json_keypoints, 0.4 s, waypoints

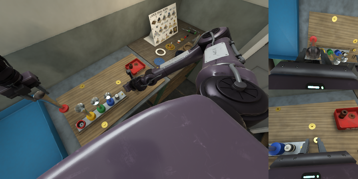R 486 -216 111, 64 10 -76, 16 -99 0, 27. L 544 221 315, 0 0 -100, 15 -99 0, 49. Camera 112 -37 752, 41 -28 -87, -55 -83 0
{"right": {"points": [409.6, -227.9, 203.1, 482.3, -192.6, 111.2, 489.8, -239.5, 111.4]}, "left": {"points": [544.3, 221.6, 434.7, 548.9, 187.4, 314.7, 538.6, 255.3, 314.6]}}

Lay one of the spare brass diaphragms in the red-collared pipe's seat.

{"right": {"points": [324.5, -113.6, 200.6, 392.6, -70.2, 108.6, 405.3, -115.9, 108.8]}, "left": {"points": [544.3, 222.0, 434.9, 548.2, 192.4, 315.0, 539.3, 250.9, 314.8]}}
